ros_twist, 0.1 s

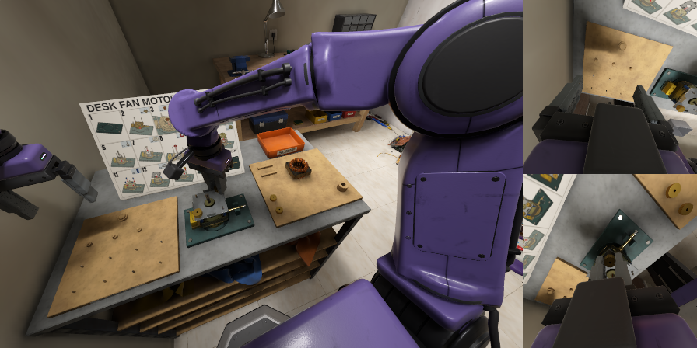R 453 -40 112, 0 0 -100, -70 -71 0, 21. L 478 269 178, 0 0 -100, 0 -100 0, 94. Base. Head -23 46. Camera 124 -31 477, 64 -27 -72, -39 -92 0

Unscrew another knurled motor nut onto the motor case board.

right_twist: {linear: {x: 0.000, y: 0.000, z: 0.000}, angular: {x: 0.00, y: -0.01, z: 2.14}}
right_gripper: {position: 0.000}
left_twist: {linear: {x: 0.000, y: 0.000, z: 0.000}, angular: {x: 0.00, y: 0.00, z: 0.00}}
left_gripper: {position: 0.094}
cmd_vel: {linear: {x: 0.000, y: 0.000}, angular: {z: 0.00}}
head: {pan: 0.00, tilt: 0.00}
